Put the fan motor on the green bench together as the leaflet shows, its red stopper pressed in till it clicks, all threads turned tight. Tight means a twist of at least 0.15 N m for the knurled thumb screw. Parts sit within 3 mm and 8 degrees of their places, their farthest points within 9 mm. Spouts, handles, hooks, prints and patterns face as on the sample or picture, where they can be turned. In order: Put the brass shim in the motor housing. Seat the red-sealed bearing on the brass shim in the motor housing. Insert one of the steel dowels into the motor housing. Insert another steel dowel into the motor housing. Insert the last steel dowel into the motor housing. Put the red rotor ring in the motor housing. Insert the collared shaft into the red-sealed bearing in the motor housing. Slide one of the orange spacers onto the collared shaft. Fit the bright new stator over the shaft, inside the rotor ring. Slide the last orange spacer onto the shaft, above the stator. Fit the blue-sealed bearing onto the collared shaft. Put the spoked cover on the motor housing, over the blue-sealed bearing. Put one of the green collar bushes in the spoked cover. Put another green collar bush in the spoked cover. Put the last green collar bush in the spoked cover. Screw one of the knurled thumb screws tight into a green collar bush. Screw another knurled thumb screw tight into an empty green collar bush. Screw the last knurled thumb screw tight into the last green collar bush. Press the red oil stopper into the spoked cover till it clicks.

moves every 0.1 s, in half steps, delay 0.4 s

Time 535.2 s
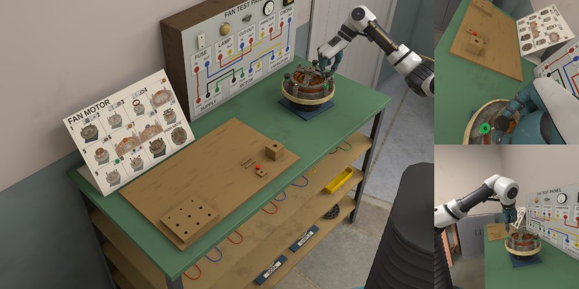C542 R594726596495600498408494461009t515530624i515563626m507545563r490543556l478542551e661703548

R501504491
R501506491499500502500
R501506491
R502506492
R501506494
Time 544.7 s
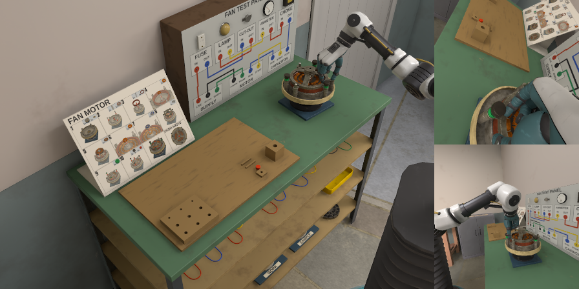C542 R596734600500600500408500461015t515526624i515568625m507544574r490541566l479539559e659705547

R457498478
R470496472i500503501
R493496477i499504501
R510496483
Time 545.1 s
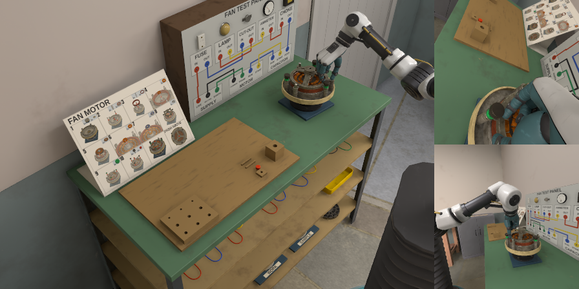C542 R594734599500600500408500461013t515525624i516564625m507544574r490541566l479539559e657705547

R518496483t502502500
R515496479
R510496476t505503500
R502496473
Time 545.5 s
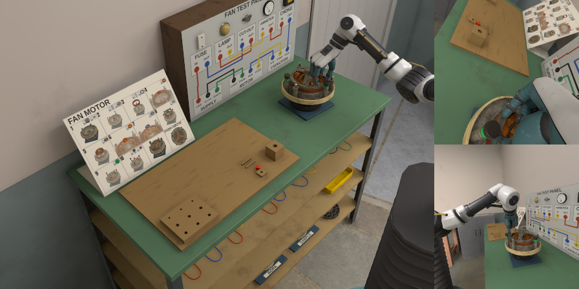C542 R590734596500600501408501461016t512524624i515567626m507544574r490541566l478539559e654707545

R493496472t506505500
R496496476t504506499
R516498486t502508499
R535498500
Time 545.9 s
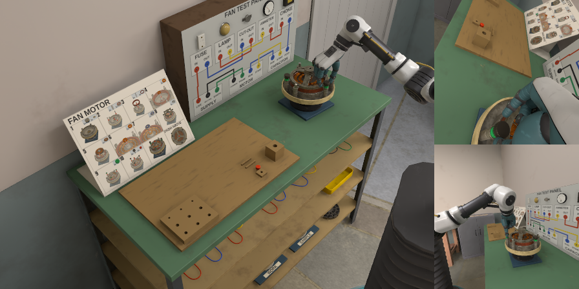C542 R593734593500600501408501461019t513522625i515567626m507544574r490541566l479539559e660708545

R541496513t498501500
R531494522t498498500
R510496518t498497500
R491496511
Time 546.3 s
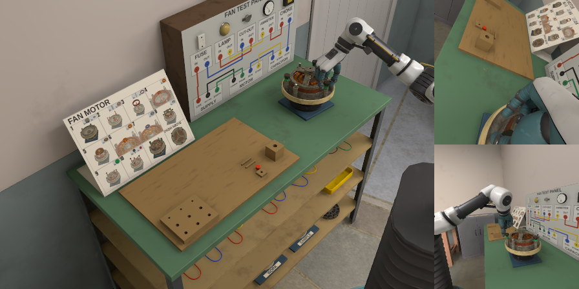C542 R594734589500600501408501461013t518527624i515567626m507544574r490541566l479539559e665709545

R483496513t499499500
R487498518
R492498521i499496499
R502496520
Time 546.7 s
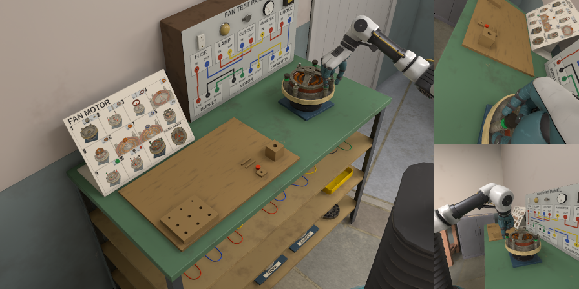C542 R598734593500600500408500460016t516526624i516570626m507544574r490541566l479539559e669706546

R508496517i500494498
R506496513
R489498503i501493498
R476498490
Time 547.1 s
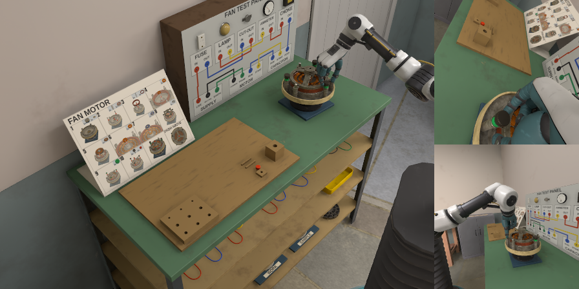C542 R595734596500600500408500460017t515525624i515571626m507544574r490541566l479539559e661706546

R485496474i501498500
R503496469i500502501
R510496476
hold
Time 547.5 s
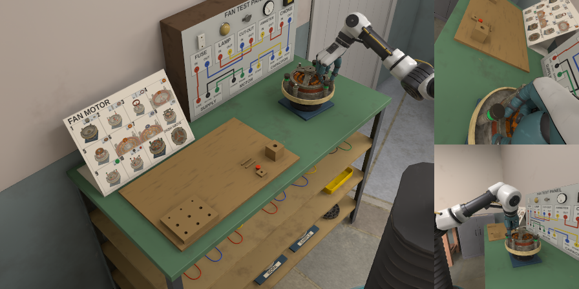C542 R595735599500600500408500461015t515525624i515567624m507544574r490541566l479539559e658705546

R500496496i500501500
hold
hold
hold
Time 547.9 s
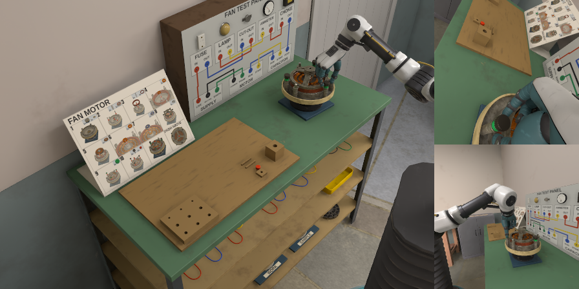C542 R594735595500600501408500461015t515525624i515567625m507544574r490541566l479539559e661707546

hold
hold
R502494497
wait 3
Rt500505500i500497500
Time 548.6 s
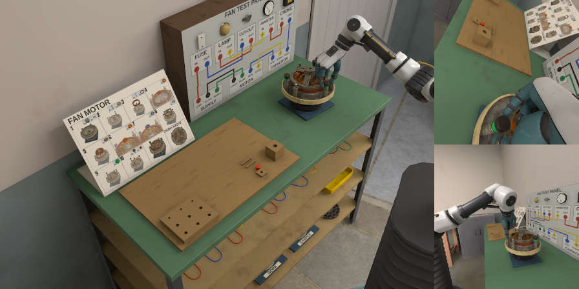C542 R594735595500600500408500461015t515525624i515568625m507544574r490541566l479539559e661707546

hold
Rt500505500
Rt500504500i500497500
Rt501508498i501493499r500500499
Rt502520493i503481494m500500497r500500497l500501498
